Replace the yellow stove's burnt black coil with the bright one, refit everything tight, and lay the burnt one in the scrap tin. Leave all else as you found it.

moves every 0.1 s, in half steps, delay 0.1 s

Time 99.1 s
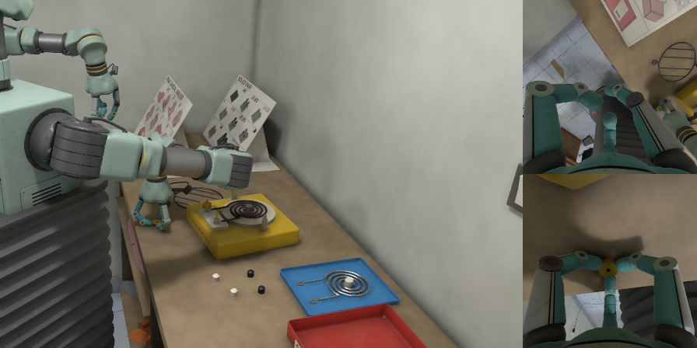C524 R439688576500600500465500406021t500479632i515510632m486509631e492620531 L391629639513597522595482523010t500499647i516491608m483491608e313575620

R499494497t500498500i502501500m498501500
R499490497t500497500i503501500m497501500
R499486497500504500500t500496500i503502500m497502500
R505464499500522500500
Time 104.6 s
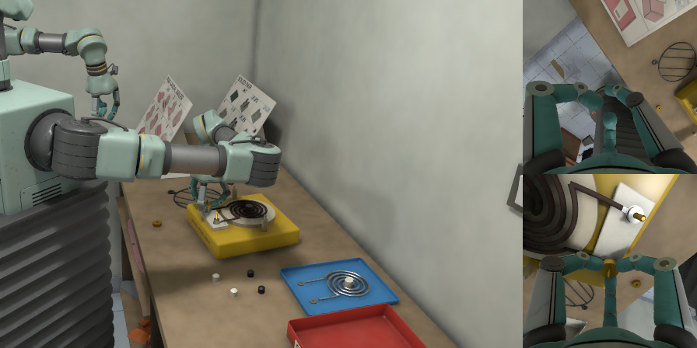C524 R475669573500600499411500455019t500481632i514510632m486509631e506606511 L391628639513597522595482523010t500499647i516491608m483491608e313575620

R502494501501364498500t500511493i487488489
R501494503501364498500
R501494503500364500500
R501494503502364501500
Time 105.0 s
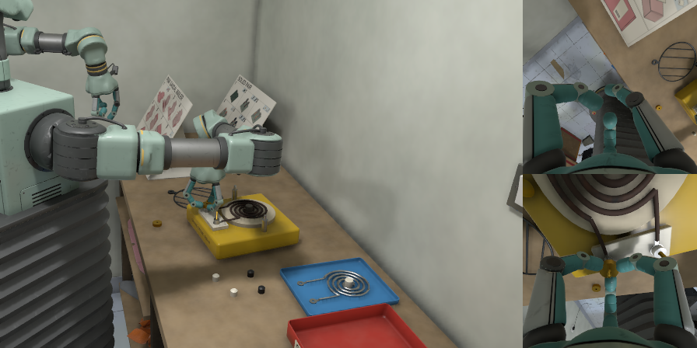C524 R475669573500600500487500401019t500481632i514510631m486509631e507598512 L391628639513597522595482523010t500499647i516491608m483491608e313575620

R499494502502364501500
R499494502502364501500i487487489m512489490
R498494503500364500500
R498494503500364500500
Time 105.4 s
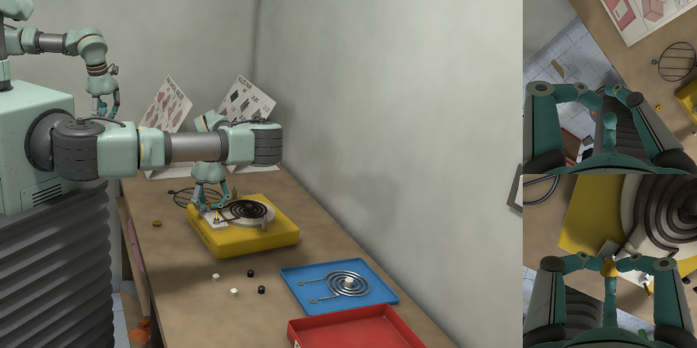C524 R475669573500600500567500426019t500481632i514510631m486509631e507593512 L391629639513597522595482523010t500499647i516491608m483491608e313575620

R496494502501364498500
R496494502501364498500
R495494501500364500500
R496494500500364500500
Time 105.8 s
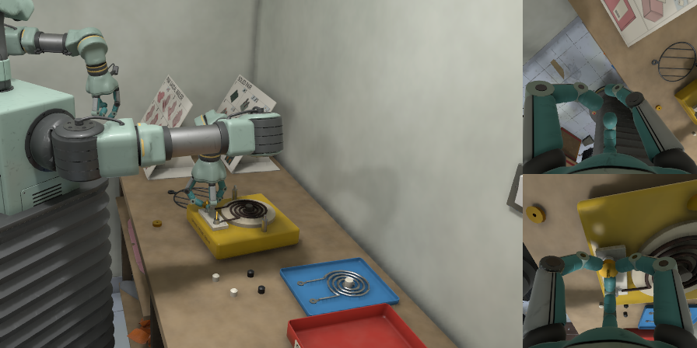C524 R475669573500600500600500491019t500481632i514509631m486508631e506590513 L391629639513597522595482523010t500499647i516491608m483491608e313575620

R496496500500364500500
R496494500500364500500
R497494498500364500500
R497494498500372500500t500513492i488487489
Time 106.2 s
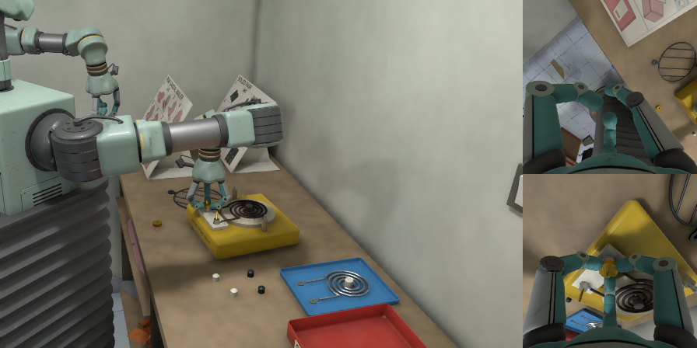C524 R475668574500600500563500577019t500481632i514509632m486508631e505584515 L391629639513597522595482523010t500499647i516491608m483491608e313575620

R497496498500412500500
R498496496500456500500
hold
Rt500509494i493490492m507492494
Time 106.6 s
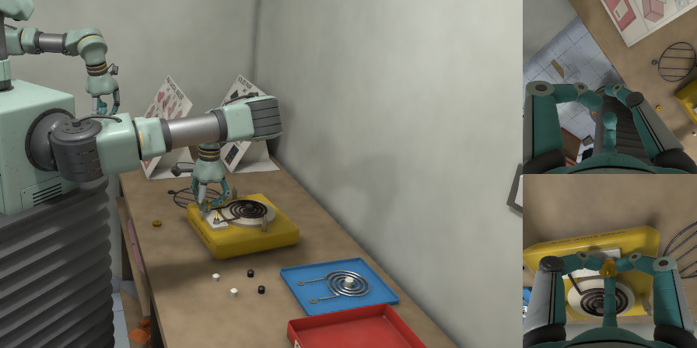C524 R475668574500600500518500598019t500481632i514509632m486508631e505582515 L391629639513597522595482523010t500499647i516491608m483491608e313575620

Rt500510493i492489491m509491493
Rt500508495i492492493m507493494
R498496496501506498500t500503498i497497498m503498498
R499496495501516498500t500499500i500501500m500501500
R499496495500556500500t500498500i501501500m498501500
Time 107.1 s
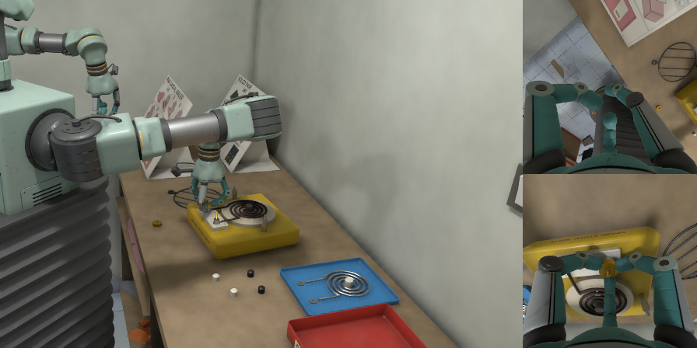C524 R475668574500600500521500598021t500480632i515509632m485509632e505582515 L391629639513597522595482523010t500499647i516491608m483491608e313575620

R500496496500600500500t500497500i502501500m497501500
R499498497500630500500t500496500i503501500m497500500
R499498497500638500500t500498500i502501499m498500499
R499498497500640500500
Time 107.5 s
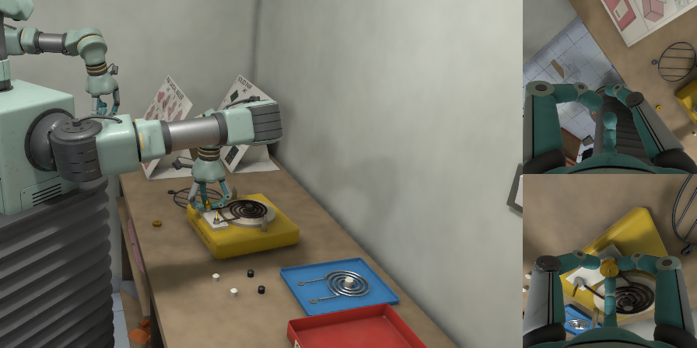C524 R475668573500600500573500569027t500476632i517511632m482511632e505584515 L391628639513597522595482523010t500499647i516491608m483491608e313575620

R499496497500640500500i501501500m498501500
R498498499501638498500i502501500
R498498499501638498500i502501501
R499498497500638500500
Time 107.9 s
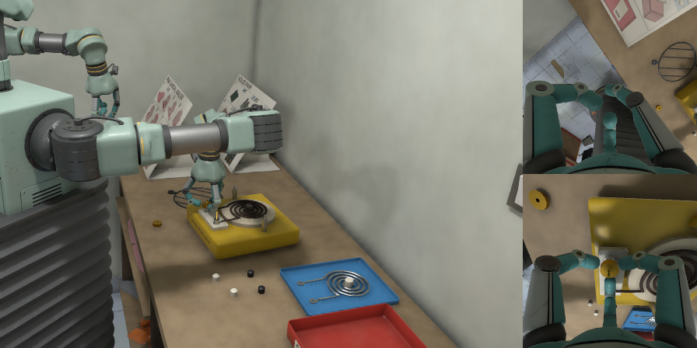C524 R475668573500600500597500477030t500476632i519512632m481512632e506590513 L391629639513597522595482523010t500499647i516491608m483491608e313575620

R499498497502640501500m499500501
R499498497502640501500
R498498499501638498500
R498496499500638500500i501500500
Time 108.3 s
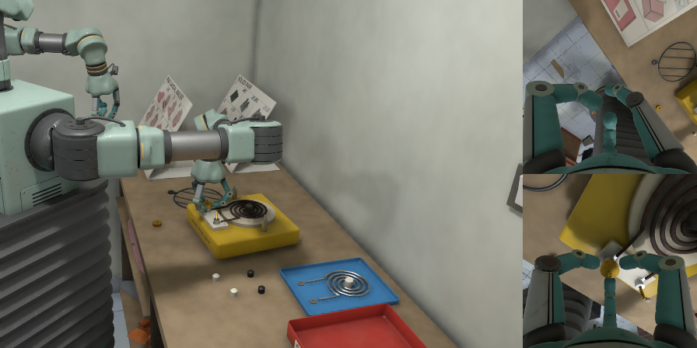C524 R475668573500600500553500415031t500476632i520512632m480512632e507594512 L391629639513597522595482523010t500499647i516491608m483491608e313575620

R498498499500638500500
R499498497500640500500
R499498497500640500500
R499498497500638500500
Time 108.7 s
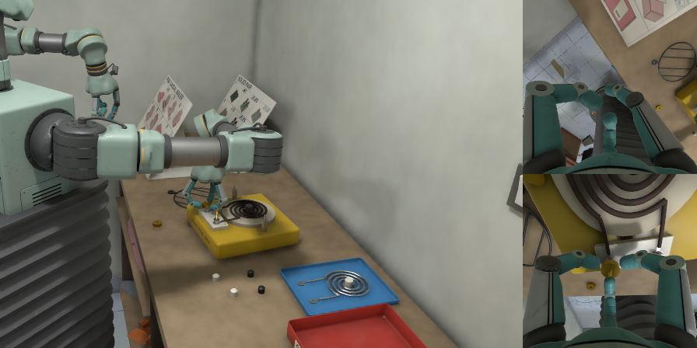C524 R475668574500600500458500409031t500476632i521512632m480512633e507601511 L391629639513597522595482523010t500499647i516491608m483491608e313575620

R499498497500638500500
R498498499500638500500
R498496499500638500500
R498498499500638500500
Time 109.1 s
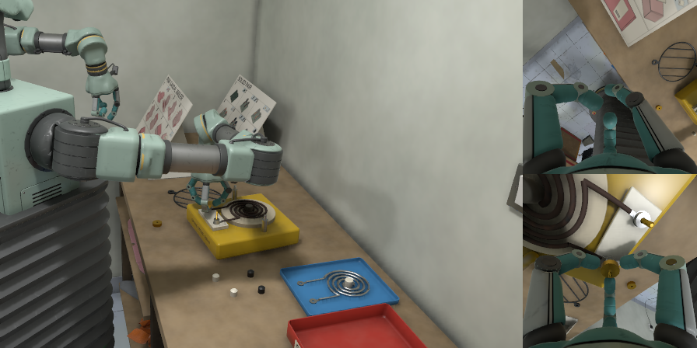C524 R475668573500600500403500474031t500476632i521512632m480512633e506607510 L391629639513597522595482523010t500499647i516491608m483491608e313575620

R498498499500638500500
R498498499500640500500
R499498497500640500500
R499498497500638500500
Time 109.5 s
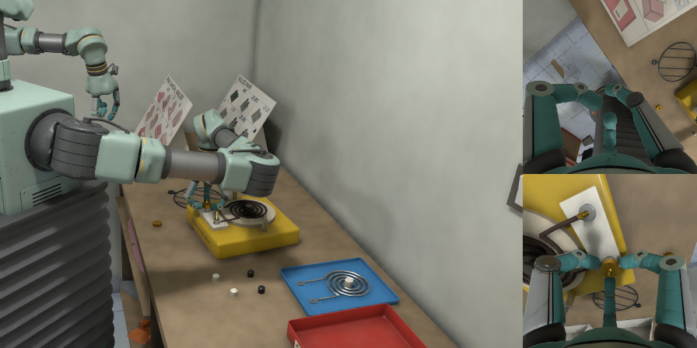C524 R475668574500600500419500559031t500476632i521512632m480512633e505613510 L391629639513597522595482523010t500499647i516491608m483491608e313575620

R499498497500638500500
R498498499500638500500
R498498499500630500500
R498498499500590500500
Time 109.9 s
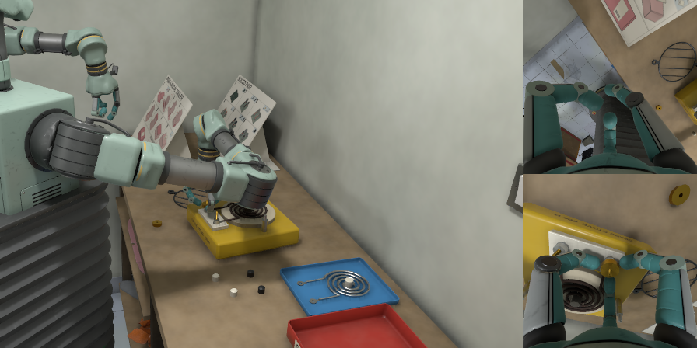C524 R475668573500600500492500600031t500476632i521512632m480512633e503620510 L391629639513597522595482523010t500499647i516491608m483491608e313575620

hold
hold
hold
R499496497500496500500t500504500i497498500m504498500
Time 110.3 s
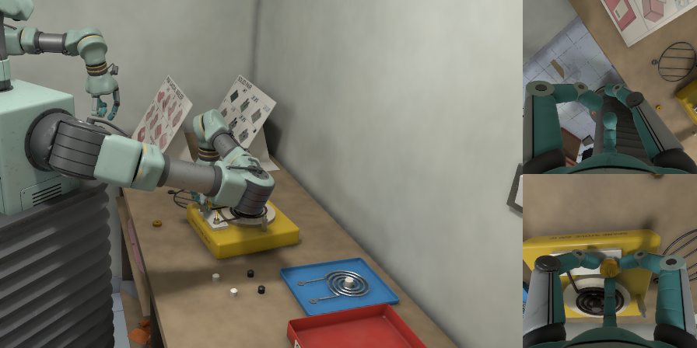C524 R475668574500600500511500599031t500476632i521512632m480512633e503622510 L391629639513597522595482523010t500499647i516491608m483491608e313575620

R499496497500490500500t500505501i496498500
R499498497500478500500i496498500m504498500
R498498499500460500500t500504500i496498500m504497500
R500498500500426500500t500498500i500499500m502499500e502486504
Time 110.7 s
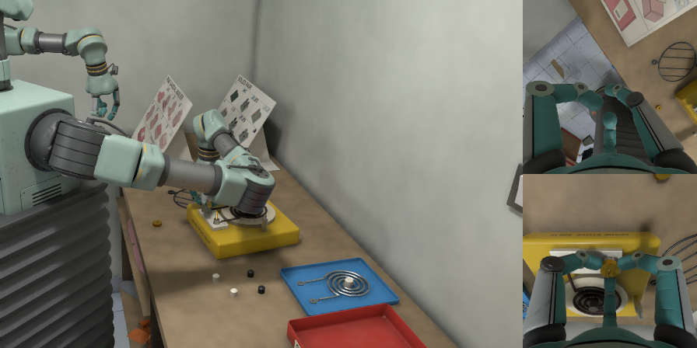C524 R475668573500600500499500600023t500480633i517510633m483509633e503621510 L391628639513597522595482523010t500499647i516491608m483491608e313575620

R500496500500394500500t500502498i497498498m504498497
R501498498500372500500t500505496i493496495m508496494
R499498497500366500500t500507496
R499496497500364500500i492495495m508497495
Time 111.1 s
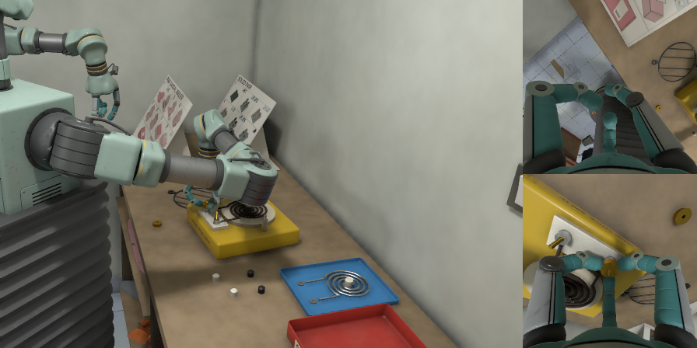C524 R475668574500600499432500573021t500481631i516510632m484508631e505615510 L391629639513597522595482523010t500499647i516491608m483491608e313575620

R498496499500364500500t500506497i492493494m509496495
R498496499502364501500i491493494m510496494
R499496497502366501500
R499496497500366500500m509497495
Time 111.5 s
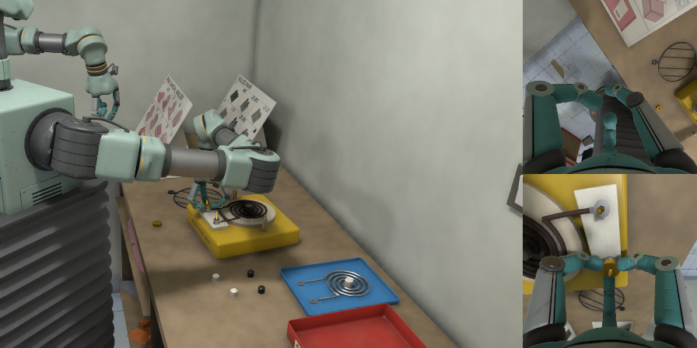C524 R475668574500600500400500496020t500481632i516510632m485508631e506609510 L391629639513597522595482523010t500499647i516491608m483491608e313575620

R499496497500366500500
R499496497500364500500
R501496498502364501500
R501496498500364500500
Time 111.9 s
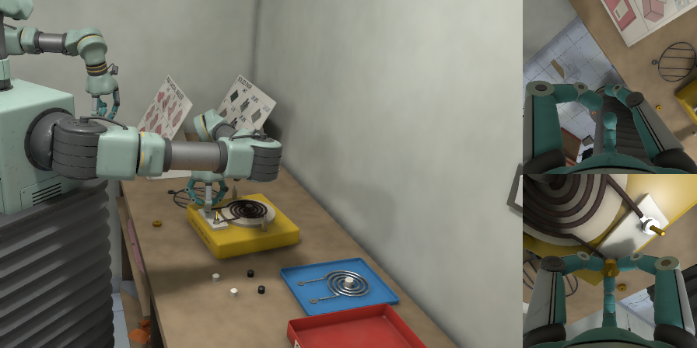C524 R475668573500600500438500422020t500482631i516510631m485508632e507602511 L391629639513597522595482523010t500499647i516491608m483491608e313575620

R501496498500364500500
R501496498500364500500
R501496498502364501500i492492494m510497494
R501496498502364501500
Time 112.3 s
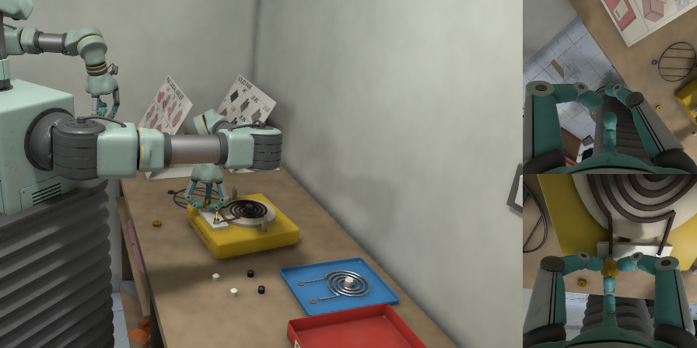C524 R475668573500600500519500402020t500482632i516510631m484508632e507597512 L391628639513597522595482523010t500499647i516491608m483491608e313575620

R500496500500364500500
R500496500501364498500
R500496500500364500500
R500496500500364500500
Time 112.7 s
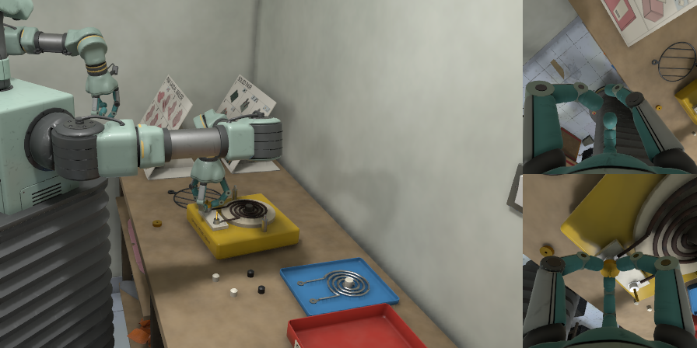C524 R475668573500600500587500451020t500481632i516509632m485508632e507591513 L391628639513597522595482523010t500499647i516491608m483491608e313575620

R500496500500364500500
R499496502500364500500
R499496502500364500500
R499496502500364500500
